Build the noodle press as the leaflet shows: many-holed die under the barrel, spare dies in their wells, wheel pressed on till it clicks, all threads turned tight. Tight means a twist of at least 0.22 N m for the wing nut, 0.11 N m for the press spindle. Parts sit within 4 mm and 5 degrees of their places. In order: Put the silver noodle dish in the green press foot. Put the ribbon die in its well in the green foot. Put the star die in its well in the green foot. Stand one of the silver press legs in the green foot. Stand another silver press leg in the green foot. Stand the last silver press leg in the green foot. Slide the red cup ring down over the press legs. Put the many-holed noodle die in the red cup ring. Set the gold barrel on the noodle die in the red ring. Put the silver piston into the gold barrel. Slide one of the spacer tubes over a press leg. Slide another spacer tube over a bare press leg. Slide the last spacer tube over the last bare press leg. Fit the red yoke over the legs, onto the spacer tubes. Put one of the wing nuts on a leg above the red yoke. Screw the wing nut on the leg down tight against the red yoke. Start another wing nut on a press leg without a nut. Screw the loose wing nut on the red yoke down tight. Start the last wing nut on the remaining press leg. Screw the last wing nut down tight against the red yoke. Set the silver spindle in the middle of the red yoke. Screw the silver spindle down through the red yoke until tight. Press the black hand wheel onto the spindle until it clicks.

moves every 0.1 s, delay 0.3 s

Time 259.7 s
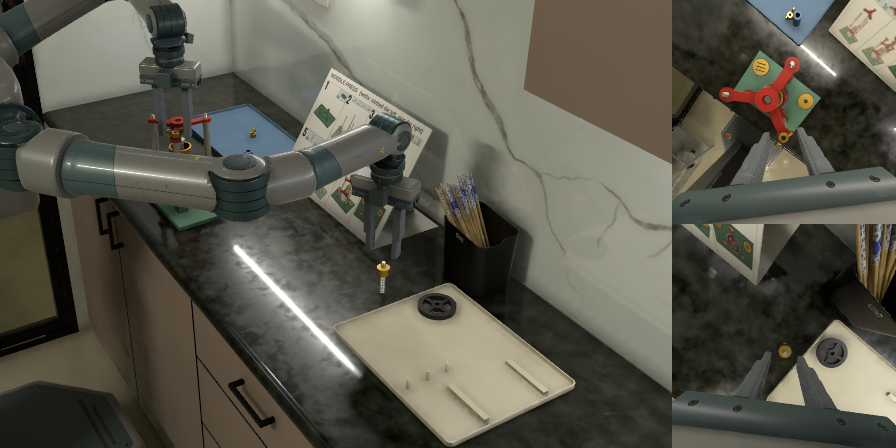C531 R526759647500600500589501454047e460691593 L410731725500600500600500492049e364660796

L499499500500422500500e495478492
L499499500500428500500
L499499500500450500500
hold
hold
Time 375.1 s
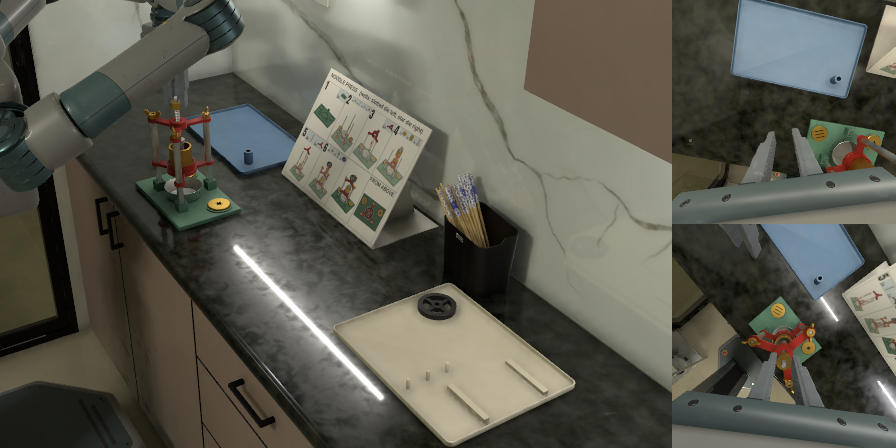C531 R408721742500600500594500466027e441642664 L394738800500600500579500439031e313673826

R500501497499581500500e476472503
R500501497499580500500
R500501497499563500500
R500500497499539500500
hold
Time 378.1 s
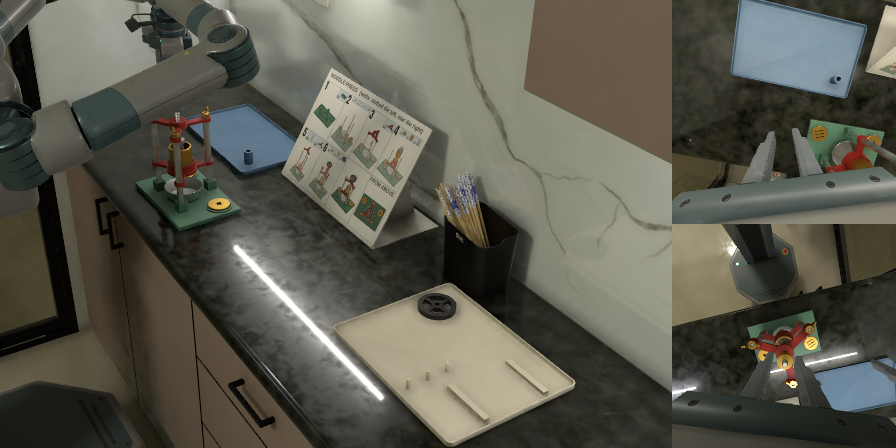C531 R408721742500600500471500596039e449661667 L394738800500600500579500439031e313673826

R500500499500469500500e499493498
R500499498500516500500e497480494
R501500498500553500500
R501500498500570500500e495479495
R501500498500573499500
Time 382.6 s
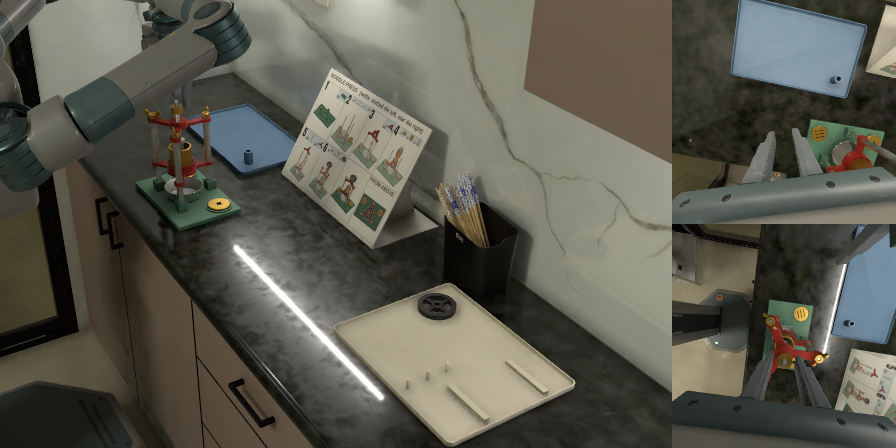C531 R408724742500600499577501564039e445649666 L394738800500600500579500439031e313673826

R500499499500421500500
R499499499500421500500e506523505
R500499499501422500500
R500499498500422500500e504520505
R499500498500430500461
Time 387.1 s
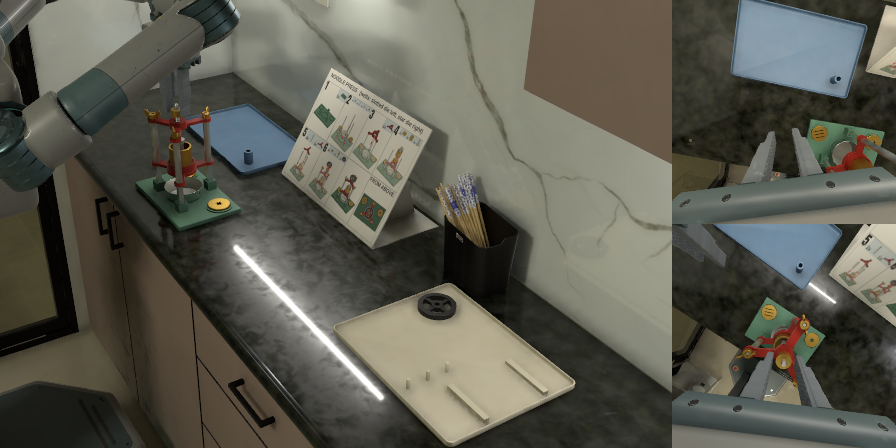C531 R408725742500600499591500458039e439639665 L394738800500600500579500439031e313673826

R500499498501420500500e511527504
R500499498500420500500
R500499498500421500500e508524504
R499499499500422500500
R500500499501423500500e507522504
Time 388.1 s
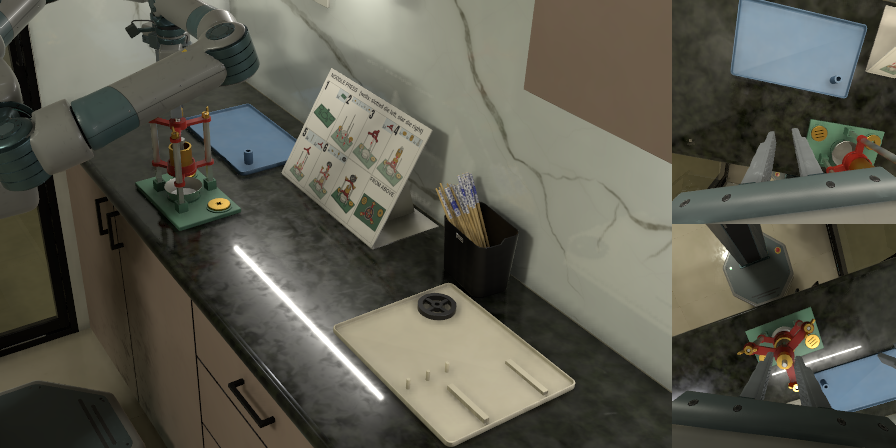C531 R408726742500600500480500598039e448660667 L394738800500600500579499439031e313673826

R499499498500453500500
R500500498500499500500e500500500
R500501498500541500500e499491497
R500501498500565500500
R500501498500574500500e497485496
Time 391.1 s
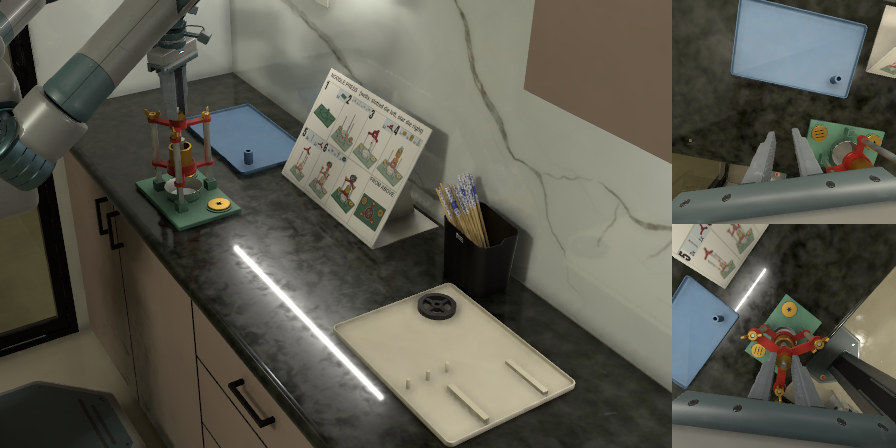C531 R408728742500600500454500411027e427625666 L394738800500600500579500439031e313673826

R499499498500433500500e525529499
R500499499500426500500
R500499499500424500500e524531500
R500499499500423500500
R500499499500423500500e520530501
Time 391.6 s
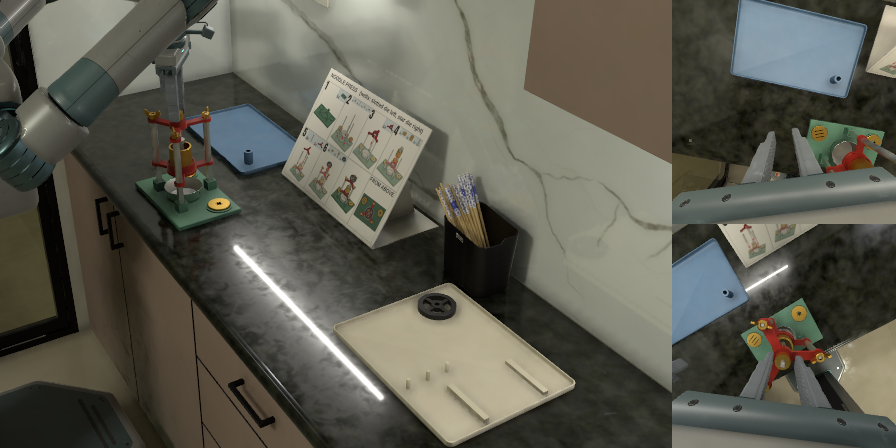C531 R408728742500600500502500400039e431629666 L394738800500600500579500439031e313673826

R500500498500423500500
R500500498500422500500e516529502
R500500498500422500500
R499499499500422501500e512527503
R499499499500423501500
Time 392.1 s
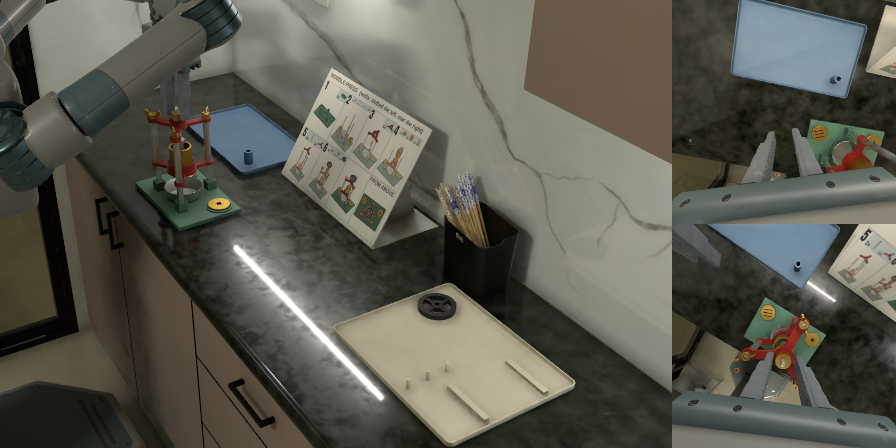C531 R408728742500600500589500455039e440641665 L394738800500600500579500439031e313673826

R500499499501423500500e510525503
R500499498501423500500
R500500498501423500500e508523504
R499500498500423500500
R499499499500423500500
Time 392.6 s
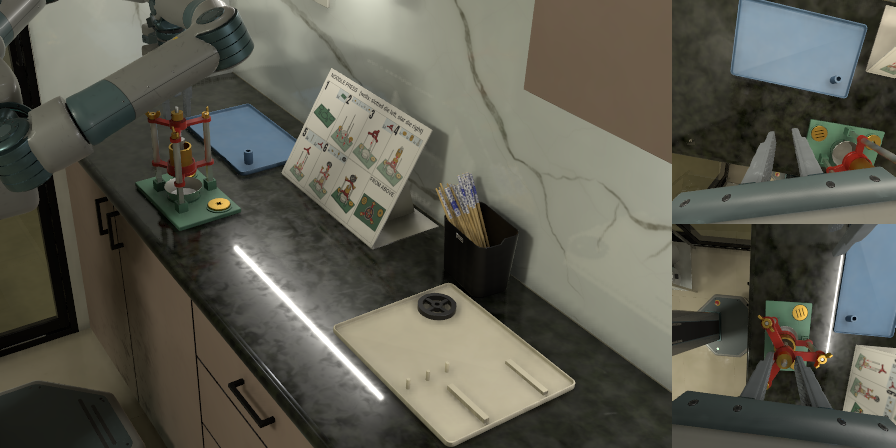C531 R408728742500600499582501558039e446652666 L394738800500600500579500439031e313673826

R499499499500426500500e506522504
R500499499501446500500
hold
hold
R499499498500497500500
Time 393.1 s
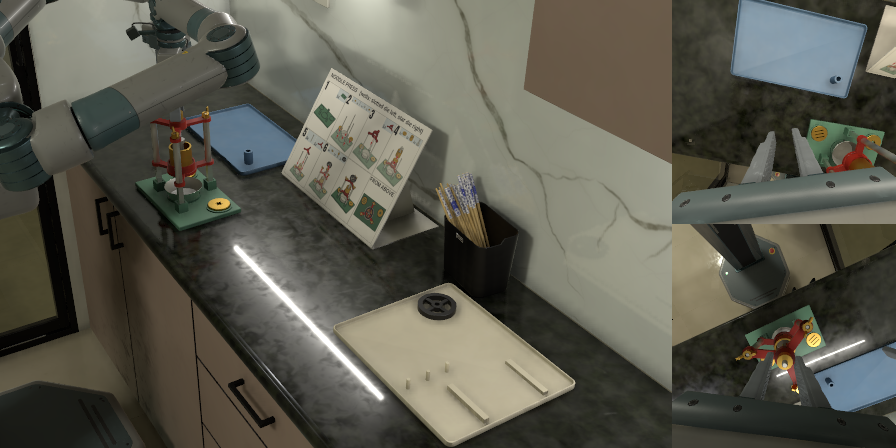C531 R408728742500600499490501599039e449661667 L394738800500600500579500439031e313673826

hold
hold
hold
R500500499500524500461e498494500
R500500499500547500500
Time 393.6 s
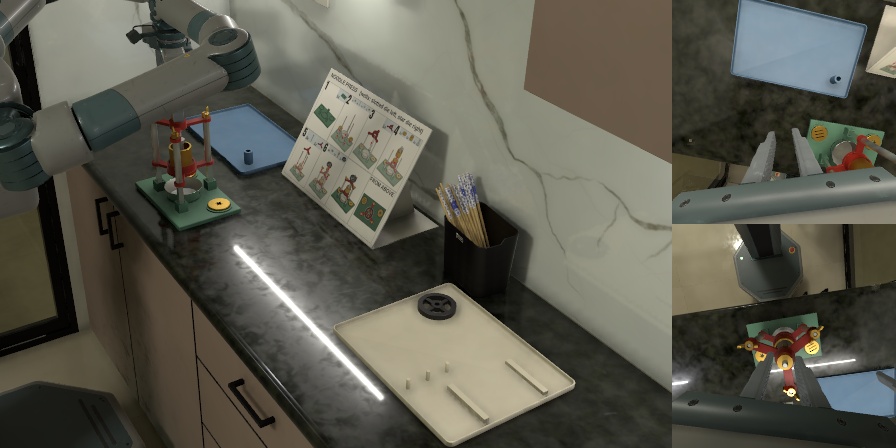C531 R408728742500600500473500596039e449663667 L394738800500600500579500439031e313673826

R500500498500566500500
R500500497500573500500e494482498
R500500497499575500500
R500500497499576500500
R500500497499576500500e491479500
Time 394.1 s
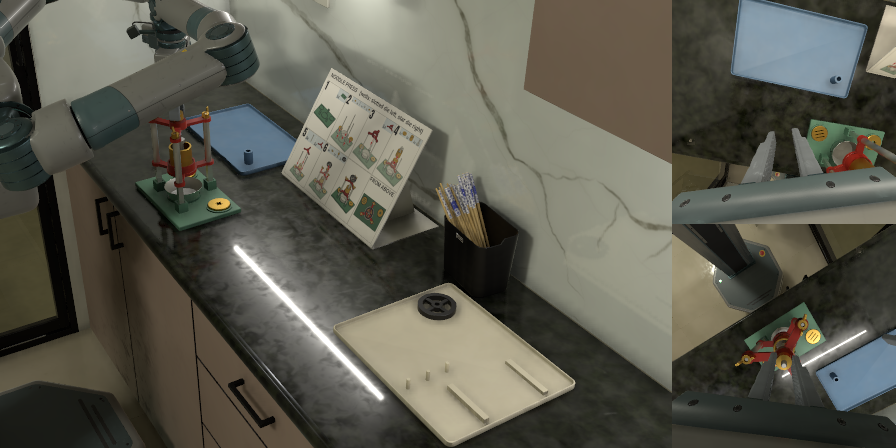C531 R408728742499600500521500598027e448660667 L394738800500600500579499439031e313673826

R500500497499574500500
R500500497499562500500
R500500497499549500500
R500499497499538500500e493488502
R500499497499533500500
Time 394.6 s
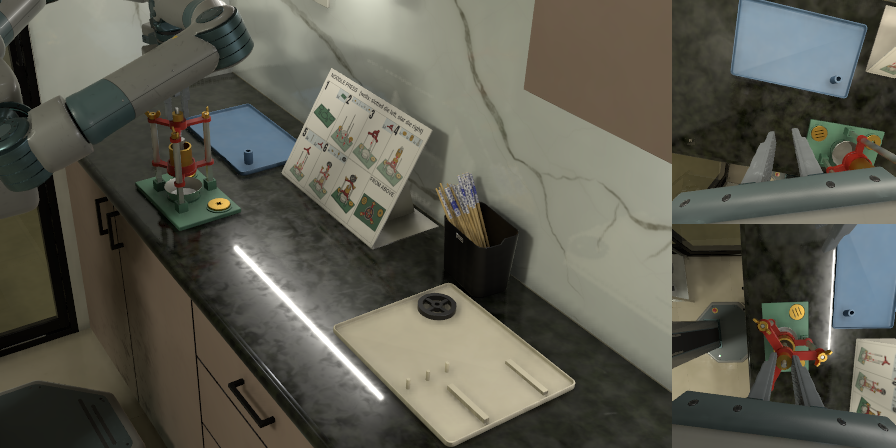C531 R408728742500600501595500531027e445651666 L394738800500600500579500439031e313673826

R500499497499531500500
R500499497499531500500
R500499497499531500500
R500499497499531500500e494490501
R500499497499531500500
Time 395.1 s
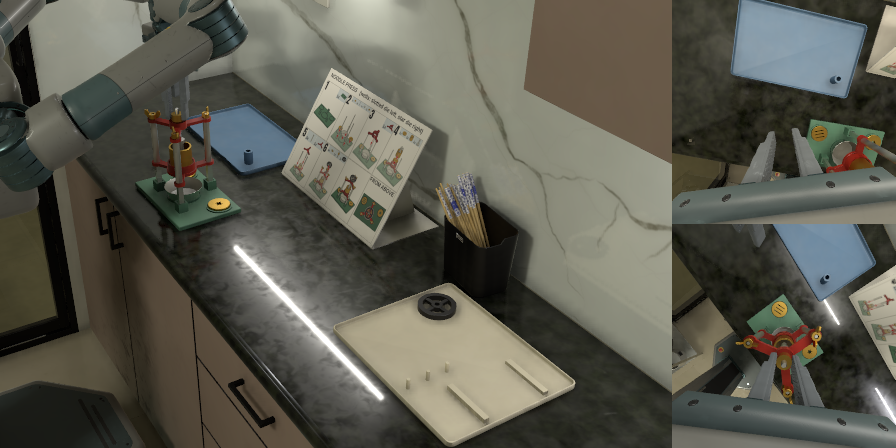C531 R408729742500600500598500478027e443646666 L394738800500600500579500439031e313673826

R500499497499530500500
R500498497499525500500
R500498497499519500500
R500498497500514500500
R500499498500498500500
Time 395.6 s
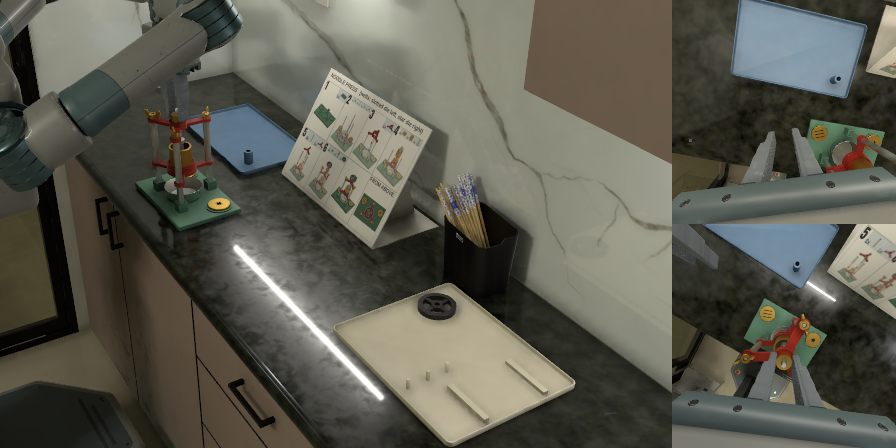C531 R408729742500600500580500440027e441642666 L394738800500600500579500439031e313673826

hold
hold
hold
hold
R500499499500499500514
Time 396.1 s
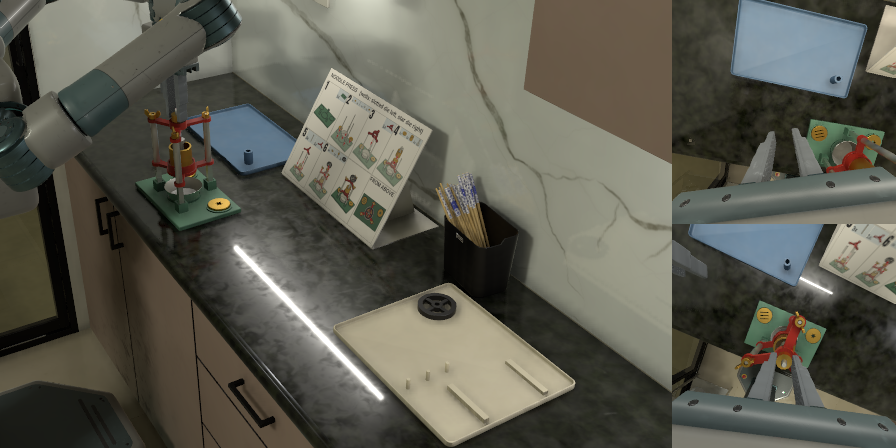C531 R408729742500600500575500434027e440641666 L394738800500600500579500439031e313673826

hold
hold
hold
R499498498
R499492498
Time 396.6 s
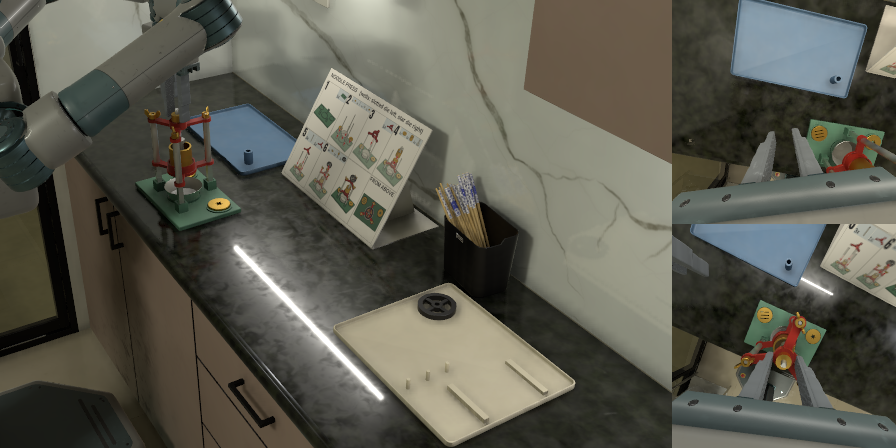C531 R408729742500600499576500435041e440641666 L394738800500600500579500439031e313673826

R500484498
R503474497501501499500
R508468493500503499500e496485488
R521468483500506498500e501485477
R535474472499510498504e506487467
R549484462499513497500e513494458
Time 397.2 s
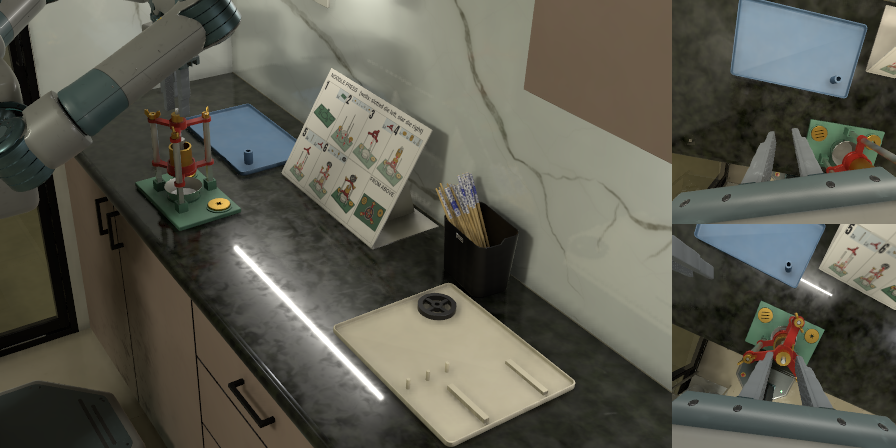C531 R409724742500600500576500435041e440640665 L394738800500600500579500439031e313673826

R556494456499514497508e516500454
R560502454499515497500e518505454
R561508454499515496507e517508455
R561511455499515496500e516510457
R560514455499515496506e514512458
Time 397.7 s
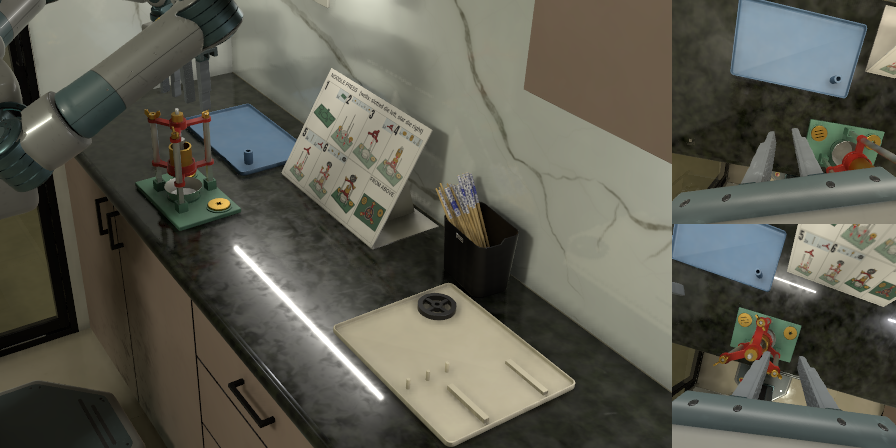C531 R425716730503600499566497425051e442635651 L394738800500600500579500439031e313673826

R560515454499515496500e513513460
R560517454499515495507e512514461
R559517454500515495500e511516463
R559518455500515495506e510517465
R559519456500515496500e509518467
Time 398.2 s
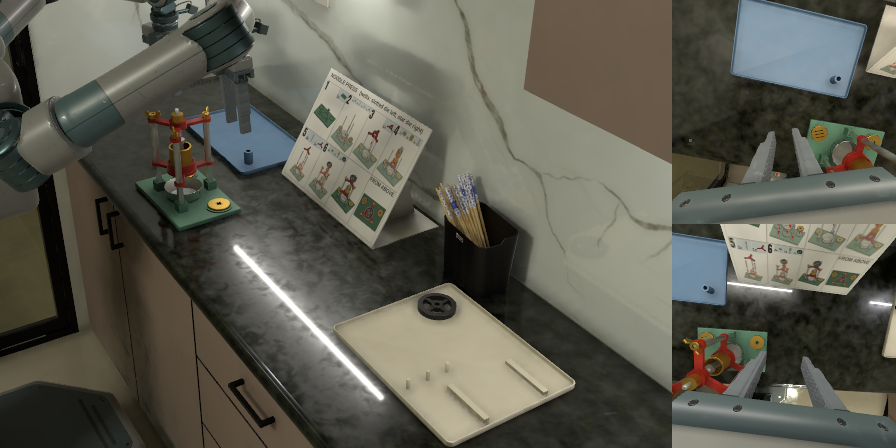C531 R450721712507600497548494413071e449638632 L394738800500600500579500439031e313673826

R559520456500515496507e508519470
R559521456500515495500e508520472
R559521456500514495506e507520473
R558521456500514495500e507522475
R558522456501514495505e509530475
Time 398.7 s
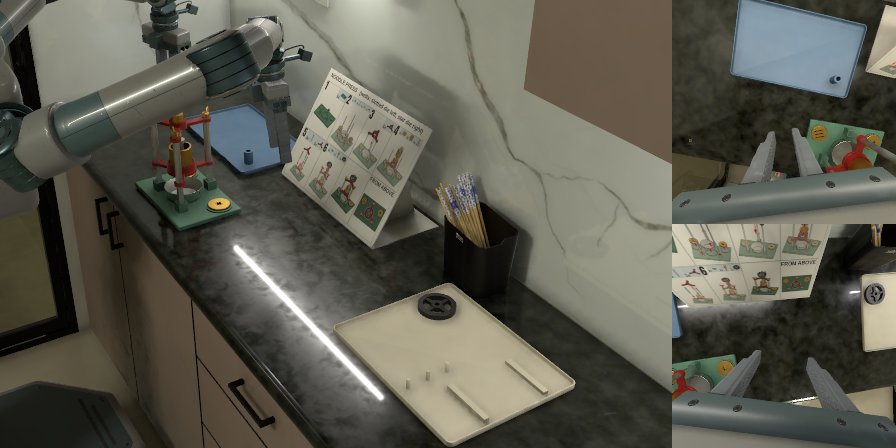C531 R474729695512599495528492404084e453645617 L394738800500600500579500439031e313673827

R558523456501514495500e509532477
R558523456501514495500
R558524456501514495500
R557524456501515494503
R557524457501515494500
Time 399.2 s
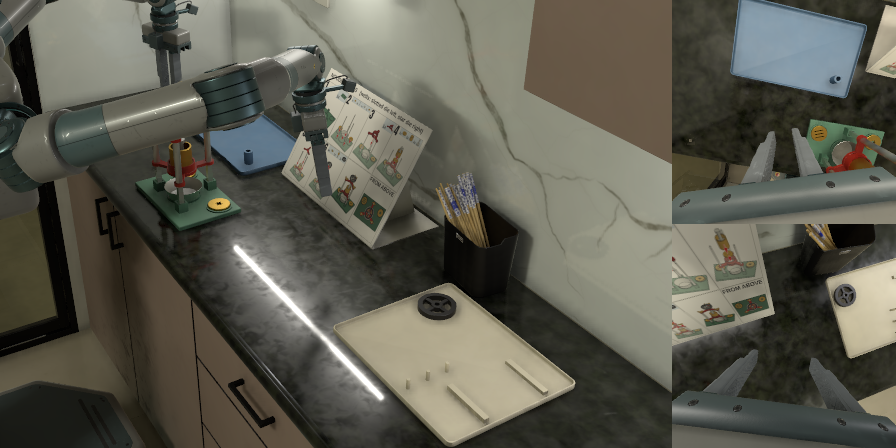C531 R498738678516598493508491401095e456655605 L394738800500600500579500439031e313673826

R557525458501515494500e507532493
R557525458501514494500e507531497
R557526458502514494500e507530500
R557527458502514494500e507527506
R556528458502514494500e507526511
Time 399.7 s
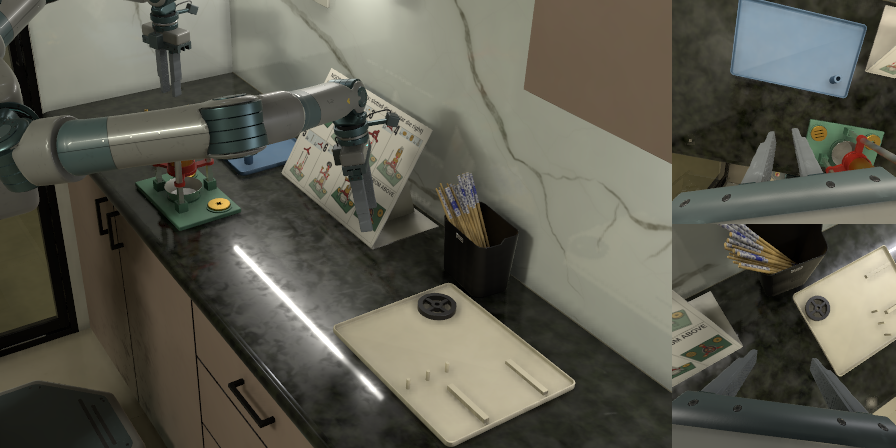C531 R522749661521597491487493401098e458665599 L394738800500600500579500439031e313673826

R555529459502513494500e508528516
R553530461502512494500e509531521
R548529466502511495500
R539528473501509495500
R526524482501506496500
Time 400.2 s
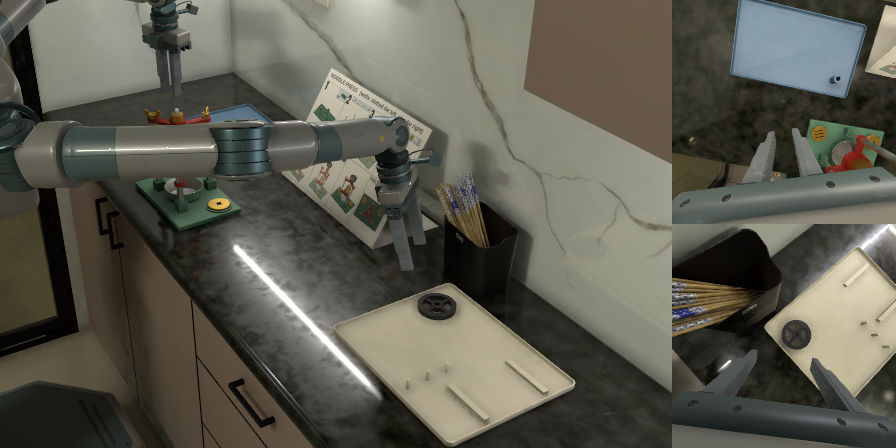C531 R545761643525596488468497405098e460676600 L394738800500600500579500439031e313673826

R514519490
R506512497
R501507499
R499504501
hold
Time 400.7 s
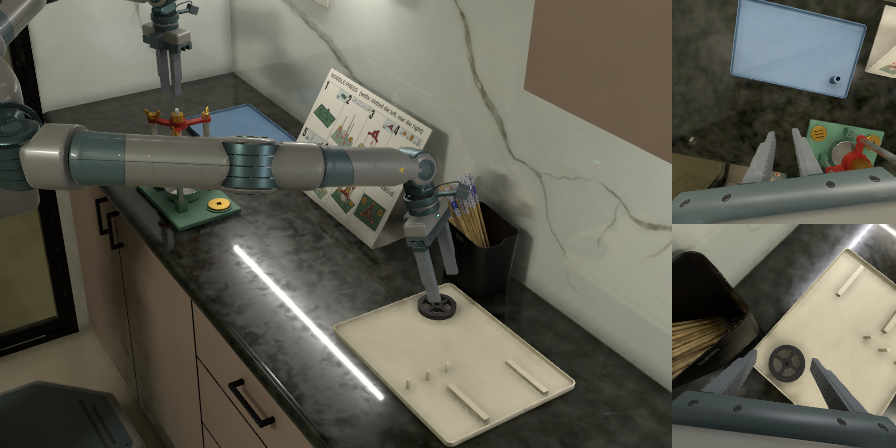C531 R558771634528595488458500409098e463688607 L395738800500600500579500439031e313673827

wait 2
R498499500
hold
R498500499500501500496
R496504497
R493510495500502500495
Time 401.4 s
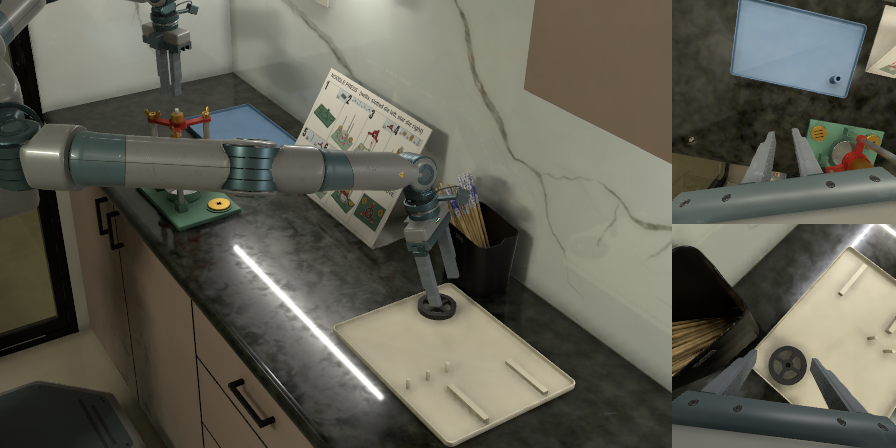C531 R558773634528595488458500409098e463689608 L394738800500600500579500439031e313673826

R492517494
R493522494
R495520496
R496515499
R498507500
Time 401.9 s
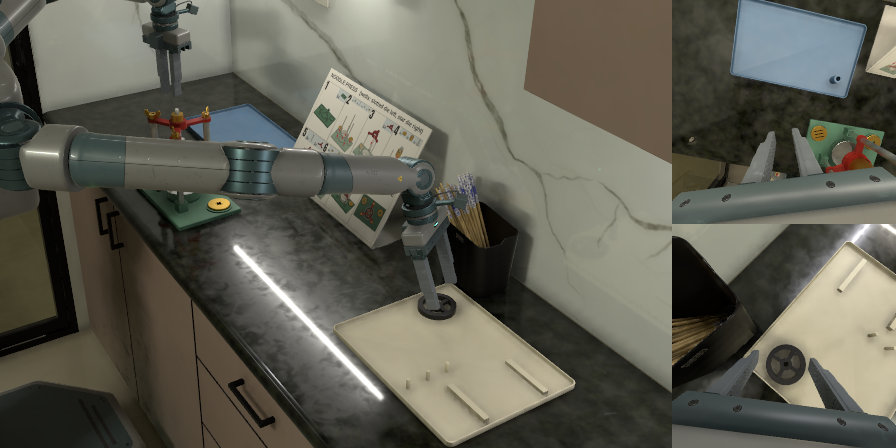C531 R557776633528595487457500410091e463690606 L394738800500600500579500439031e313673826

R498503500
hold
hold
R498499500500500500460
R498499500499500500460
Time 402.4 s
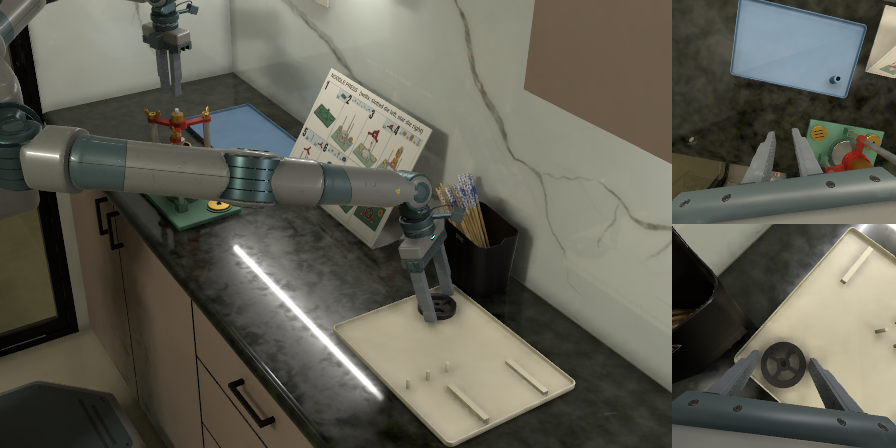C531 R556782632528595487457500410091e463693606 L395738800500600500579500439031e313673826

R498499500499500500460
R498499500500500500490
R499499500500500500490
R499499500500500500490
hold
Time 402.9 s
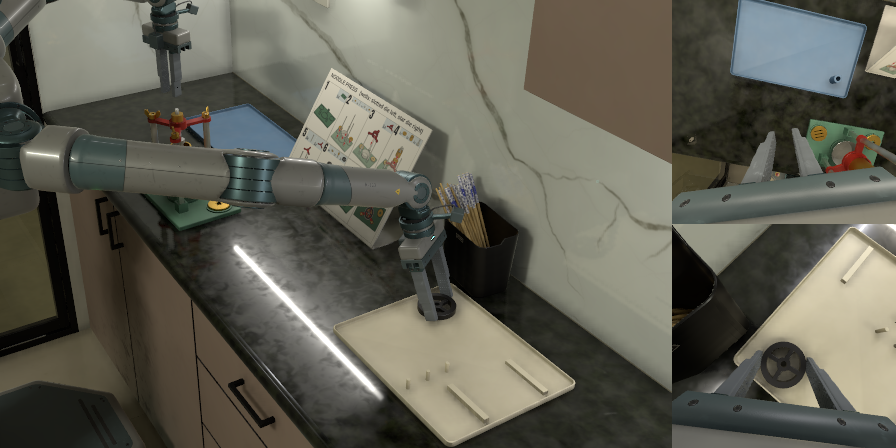C531 R556782632528595486457500410078e463694606 L394738800500600500579500439031e313673827

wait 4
R498498500
R498492500
R497485500e500491503 Le502501500
R493476503
R486469509500501500500
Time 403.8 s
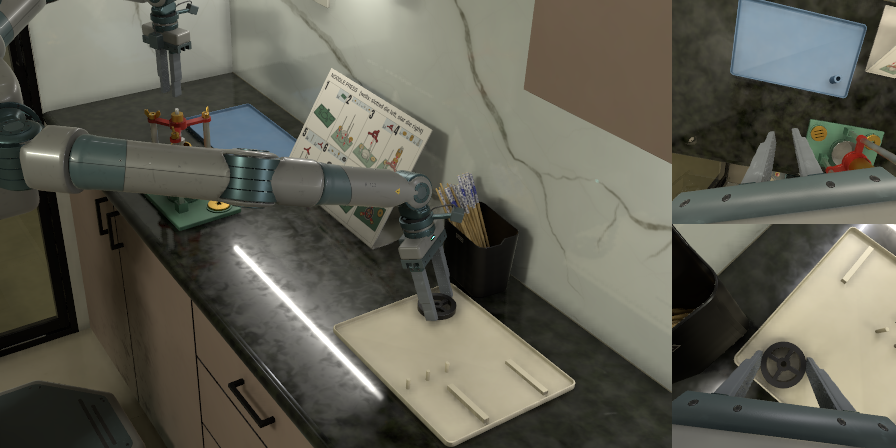C531 R556782632528595487457500410078e463694606 L394738800500600500579500439031e313673826

R474465518
R462463527
R452464534500501500500e494468485
R447465538e494468490
R445467541500502501500
